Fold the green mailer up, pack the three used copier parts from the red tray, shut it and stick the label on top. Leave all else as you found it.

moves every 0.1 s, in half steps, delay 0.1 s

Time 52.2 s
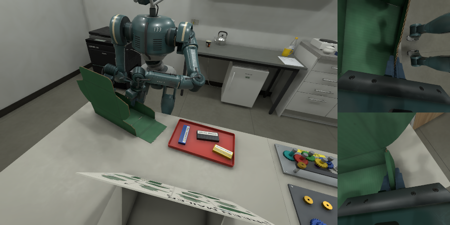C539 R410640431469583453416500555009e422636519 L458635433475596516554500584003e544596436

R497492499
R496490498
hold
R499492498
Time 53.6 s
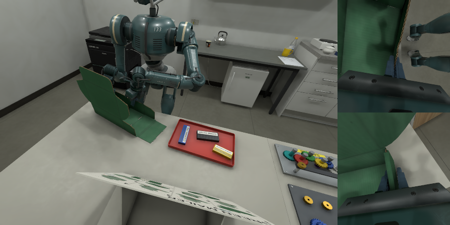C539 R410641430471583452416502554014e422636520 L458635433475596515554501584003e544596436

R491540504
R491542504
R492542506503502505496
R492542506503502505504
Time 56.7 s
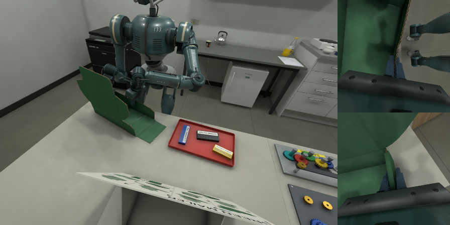C539 R410640431469583454417500555019e422636519 L458635433475596516555501584003e544596436

R496526501
R496530501500498500491
R494536502
R494538502499500503500
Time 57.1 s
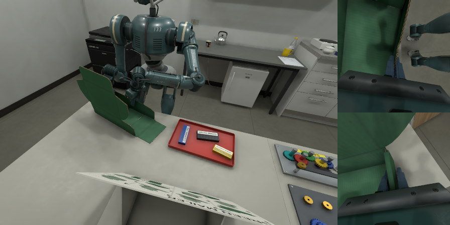C539 R410641431471583453416502555014e422636520 L458635433475596515555501584003e544596436

R491540504
R491542504
R491542504502502506496
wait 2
R491546504
R491548504
R489550502
hold
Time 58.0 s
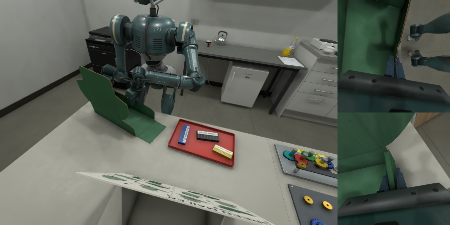C539 R410641431472584453416503555013e422636520 L458635433475596515555501584003e544596436

R489548502
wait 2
R489522502
R492500503
R491496501
hold
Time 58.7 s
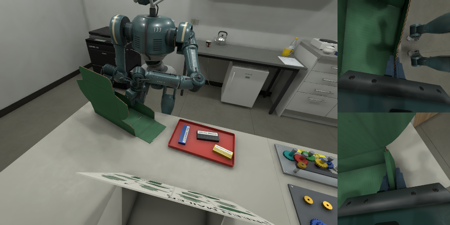C539 R410641431471584454417501555011e422636519 L458635433475596516555501584003e544596436

R494500499496500505500
hold
hold
R500500500500500500500 L500500500
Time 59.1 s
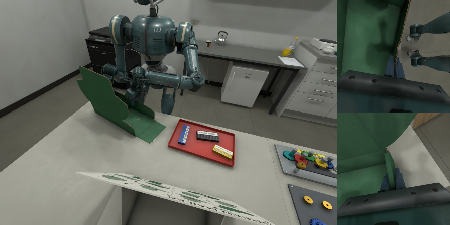C539 R410640431470583454416501555011e422636519 L458635433475596516555501584003e544596436

hold
hold
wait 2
R500500500498500501489 L500504500
R500498500 L500508500
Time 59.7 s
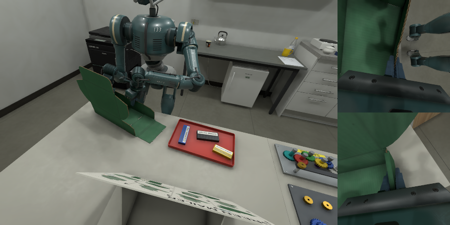C539 R410640431470584454416501555010e422636519 L458635433475596516555500584003e544596436

hold
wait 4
R503496498
hold
hold
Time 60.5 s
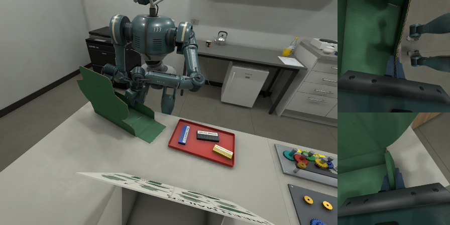C539 R410640431469583454417499555009e422636519 L458635433475596516555500584003e544596436

R503496501 L500508500502500499500
hold
R503498501501500497504
R502504499
R502512499
R503516501
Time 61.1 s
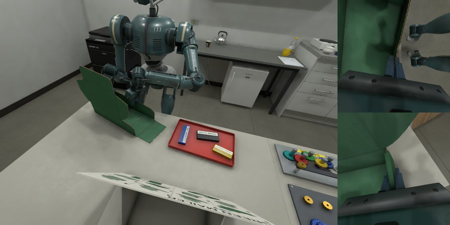C539 R410640431469584454417500555009e422635519 L458635433475596516555500584003e544596436

R503522501
R503530501499498498500
R503536501
R503540501
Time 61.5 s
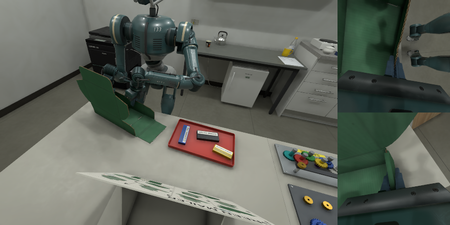C539 R410641431469583454417500555009e422635519 L458635433475596516555500584003e544596436

R503542501
R503542501499498498504
R502542499
hold
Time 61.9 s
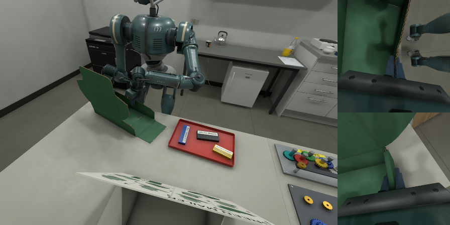C539 R410641431470584455417500556010e423635519 L458635433475596515555501584003e544596436

hold
R502540499
hold
hold
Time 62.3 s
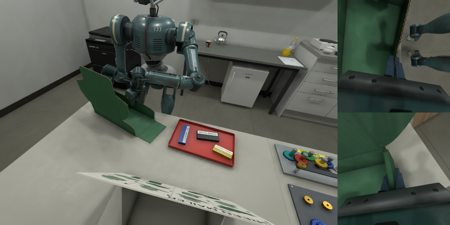C539 R410642431470584455417500556009e423636519 L458635433475596515555501584003e544596436

hold
hold
hold
R502536499498498501490 L500508500502500499540
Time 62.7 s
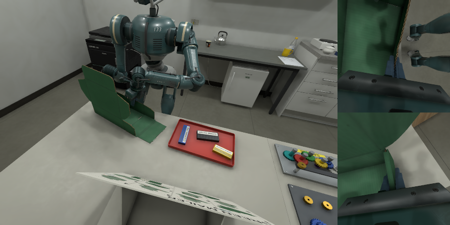C539 R410642431470584455417500556009e423636519 L458635433475596515555501584003e544596436

R502520499 L500504500500500500540
R502504499 L499498498500500500540
R502500499 L499494498500500500540
R500500500496500501500 L500496500500500500540
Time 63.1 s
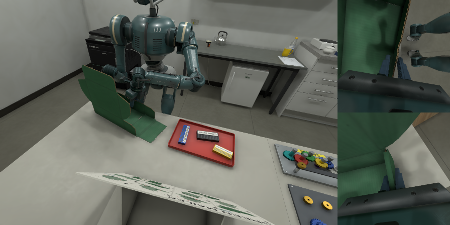C539 R410642431471584455416500555009e423636519 L458636433475596515554501584030e544596436

R498502501 L500498500500500500540
L502494499500500500540
L512458492500500500540
L523422487500496500538
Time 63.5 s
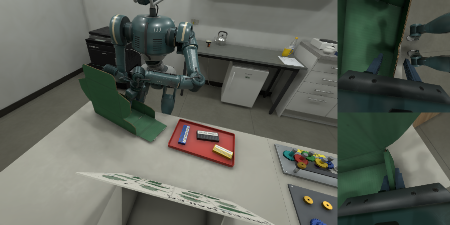C539 R410641431471584454416501555009e423636519 L458634433475596516554501584066e545595436

R501502497498494501500 L524426489500482500500
R503502493498486501500 L523454494501468502500
R504502492498482501500 L521476498501462502500
R504502492498482501500 L519484499498462501500
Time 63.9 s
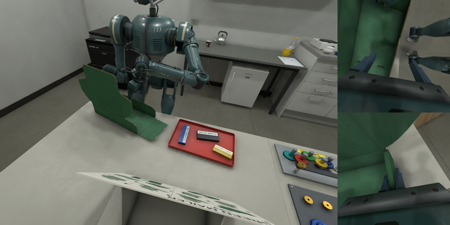C539 R411641430474584452412500548009e421636519 L464620431471595511537501593100e550591435

R503500493498482501500 L516490502498462501500
R502500492498482501500 L516492502500460500500
R504500492497484499500 L516492502500460500500
R506500491497484499500 L516492502500462500500
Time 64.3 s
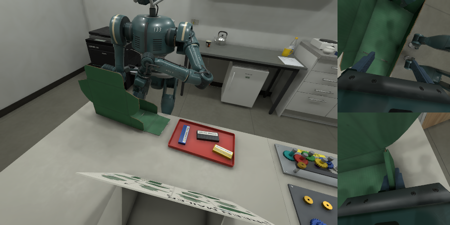C539 R412641429479584450407500538009e418635519 L467618431469595503513501599100e554591436

R504500492498482501500 L518494502501462502500
R504500492498482501500 L517492500499462503500
R506500494497484499500 L517492500498462501500
R506500494499484498500 L519492499500462500500
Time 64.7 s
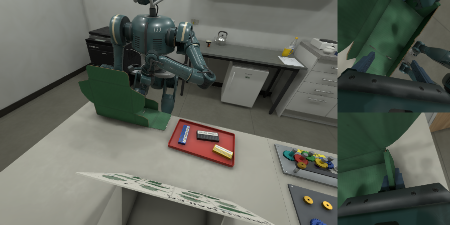C539 R413641427486584447403500525009e415635520 L471616432468594492481502598100e558591437

R504502492500482500500 L522492500501460502500
R504502492498484501500 L523492499499460503500
R504504495497490499500 L529492493499462506500
R502510499 L535494484500466507500
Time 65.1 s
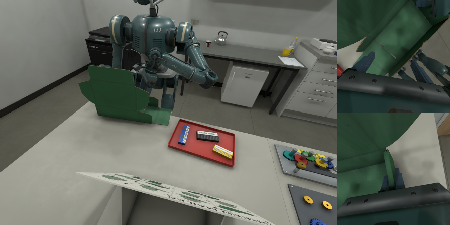C539 R414641426492584446401500515009e413635519 L476614431469594485457501590100e562592439

R499514498 L542500469499486513500
R499518498 L545506455498508516500
R499518498496500501500 L541510453497526517500
L534512453497534517500
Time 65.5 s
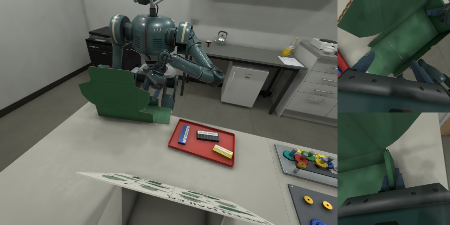C539 R414642426492585448401500514009e413635518 L485614424461590482453497588100e576591446

L530512455497536517500
L530510455496536515500
L530510458496536515500
L530510458496536515500
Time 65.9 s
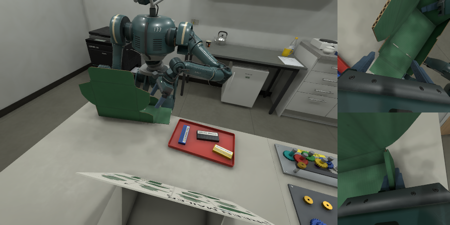C539 R414642426492585448401500514009e413635518 L492616414447584493481496598100e585589452

L531510457496536515500
L531510457496536515500
L531510460496536515500
L529510464495534513500
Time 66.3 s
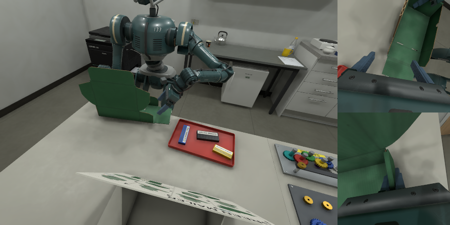C539 R414642426492585448401500514009e413635518 L499618406439579504504498600100e585590453

L518506476497522509500
hold
L499500498
hold
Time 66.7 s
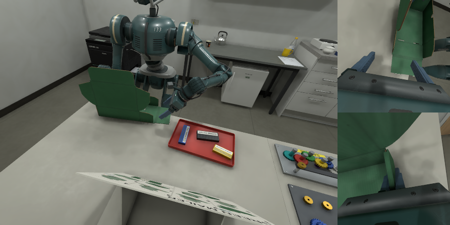C539 R414642426492585448401500514009e413635518 L502619402436576511517501599100e584590453

hold
hold
L499502498
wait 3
L486536526498498482500
L473568552496496469500
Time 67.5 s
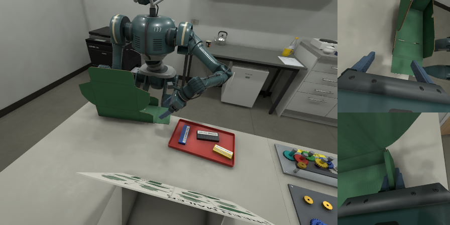C539 R414642426492585448401500514009e413635518 L502620402437577510516501599100e584591453

L454570553497496473500
L445552537497498485500
L439538527497500492500
L440528526
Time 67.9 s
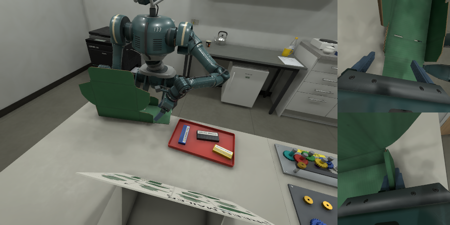C539 R414642426492585448401500514009e413635518 L492633412450586507514501599100e578596451

L456516542
L470506559
L465502560
L449502549
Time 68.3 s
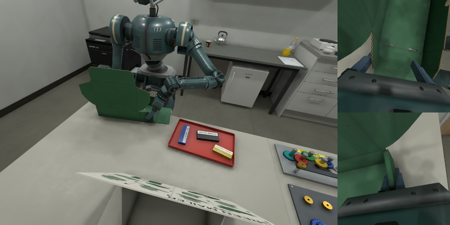C539 R414642426492585448401500514009e413635518 L482636423450587506514501599100e576599451

L434500530
L434500513e446512474
L471498500
L519498492
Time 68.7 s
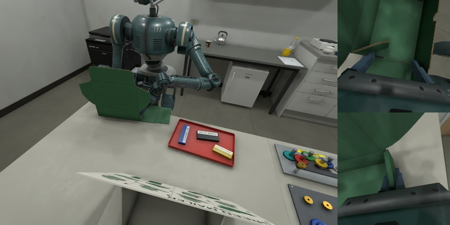C539 R414642426492585448401500514009e413635518 L471636427450586506514501599100e568602448

L568498486
L598498487
L610496491
L603498503502496499500
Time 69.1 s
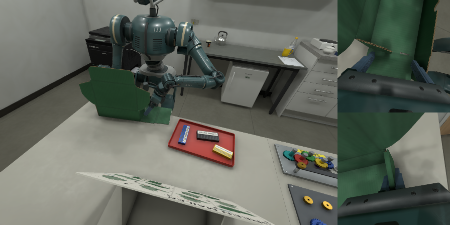C539 R414642426492585448401500514009e413635518 L489635425450586506514501599100e583596455

L572504538502488499500
L532508573502480499500
L483506564500482500500
L449504535500488500500
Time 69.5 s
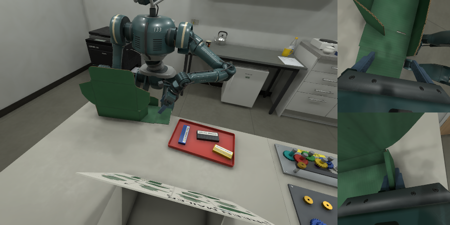C539 R414642426492585448401500514009e413635518 L498636435450587502505501600100e594590464

L440502493
L448500463502498499500
L459500443500502500500
L460500440500506500500
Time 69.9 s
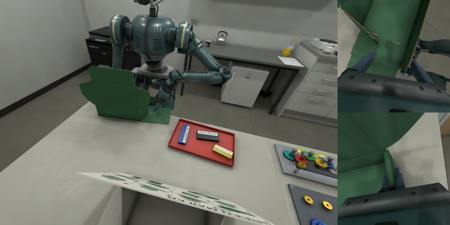C539 R414642426492585448401500514009e413635518 L486636431450586500501500600100e583598457

L450500451500510500500
R502516499 L436500469500516500500
L430500492498516501500
L426500509498512501500
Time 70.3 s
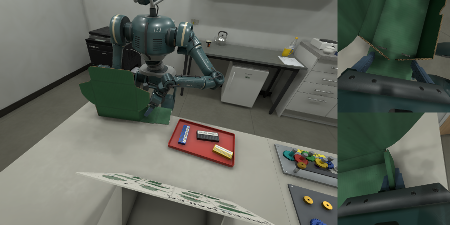C539 R414642426492585448401500515009e413635518 L475636424450587506511500599100e570601449

L423500518498506501500
L426500519500504500500
L453500512
L483500504
